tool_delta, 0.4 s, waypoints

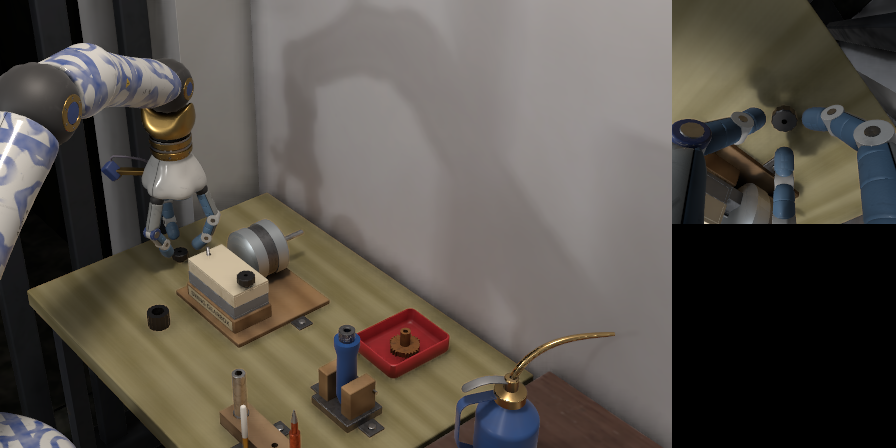R -234 913 1359, 0 100 -1, 55 1 83, 36, tips 0 -26 147, 23 13 146, -22 13 146. Base. Camera 950, 0 55 84, 100 0 0

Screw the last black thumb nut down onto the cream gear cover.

R500501517500500500499t500502500i499500500m501499500 B500500500
